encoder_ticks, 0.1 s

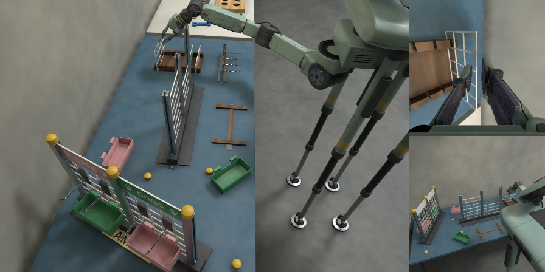R joints 57 86 -67 57 -103 62 -94, 970 -332 168, 71 1 -71, 71 0 71, 16. Torso joints 583. Base. Camera 598 973 931, 8 -66 -75, -99 -12 0
2693,3024,1285,2696,871,2751,981,16,583,0,0,2048

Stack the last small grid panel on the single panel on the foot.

2686,3022,1283,2686,869,2746,978,16,583,0,0,2048
